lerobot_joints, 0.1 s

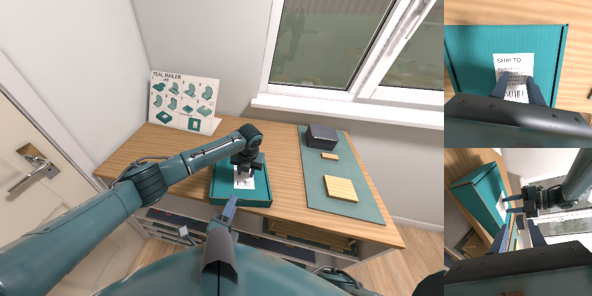R joints 16 7 -85 106 -71 -113 -10, 342 -36 978, 91 -41 -10, 10 -1 99, 40. L joints 61 -8 -71 59 49 -86 43, 506 -100 918, 14 -6 -99, -31 -95 2, 36. Torso joints 488. Base. Camera 111 -1 1421, 73 -1 -68, -1 -100 0
{"right_j1.pos": 16.2, "right_j2.pos": 7.3, "right_j3.pos": -85.1, "right_j4.pos": 106.4, "right_j5.pos": -70.9, "right_j6.pos": -113.1, "right_j7.pos": -10.2, "right_grip.pos": 36, "left_j1.pos": 61.0, "left_j2.pos": -7.8, "left_j3.pos": -71.5, "left_j4.pos": 59.1, "left_j5.pos": 48.9, "left_j6.pos": -85.7, "left_j7.pos": 43.3, "left_grip.pos": 33, "t1.pos": 487.9, "forward.pos": 0.0, "left.pos": 0.0, "turn_left.pos": 0.0}

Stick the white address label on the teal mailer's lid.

{"right_j1.pos": 16.2, "right_j2.pos": 7.3, "right_j3.pos": -85.1, "right_j4.pos": 106.3, "right_j5.pos": -70.9, "right_j6.pos": -113.2, "right_j7.pos": -10.3, "right_grip.pos": 36, "left_j1.pos": 60.8, "left_j2.pos": -6.7, "left_j3.pos": -71.3, "left_j4.pos": 62.6, "left_j5.pos": 49.1, "left_j6.pos": -87.6, "left_j7.pos": 44.9, "left_grip.pos": 33, "t1.pos": 487.6, "forward.pos": 0.0, "left.pos": -0.1, "turn_left.pos": 0.0}
